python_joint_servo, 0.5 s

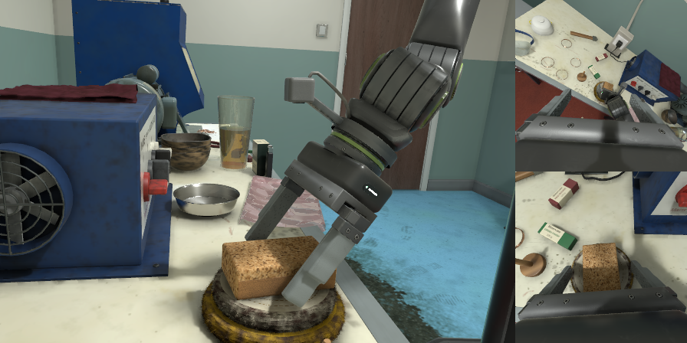R joints 30 7 63 -20 -68 -127, 663 -329 60, 42 -40 -81, -69 -72 0, 110. L joints 57 -21 81 11 -95 -172, 641 -127 392, 43 -53 -73, -48 -82 31, 110. Torso joints 788. Camera 1009 -169 251, -85 -46 -26, -48 87 5
right.servo_j([0.527, 0.120, 1.093, -0.347, -1.195, -2.222])
right.gripper.move(0.110)
left.servo_j([0.999, -0.359, 1.407, 0.184, -1.665, -3.002])
left.gripper.move(0.110)
torso.move(0.788)

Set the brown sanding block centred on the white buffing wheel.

right.servo_j([0.493, 0.096, 1.324, -0.352, -1.381, -2.288])
left.servo_j([0.999, -0.359, 1.408, 0.184, -1.666, -3.002])
